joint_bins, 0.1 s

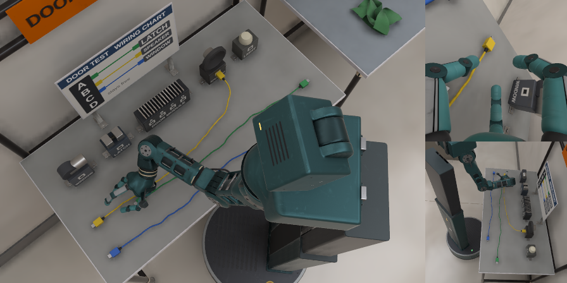R joints 26 13 80 47 -106 -12, 531 -7 72, 71 50 -50, 70 -56 44, 57, tips 0 -37 152, 32 19 152, -32 18 153. Torso joints 811. Base. Camera 168 225 1445, 5 -33 -94, -99 -11 -1

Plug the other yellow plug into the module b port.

122 137 111 126 132 120 100 128 128 128 128 128 128 128 128 128 128 128 128 128
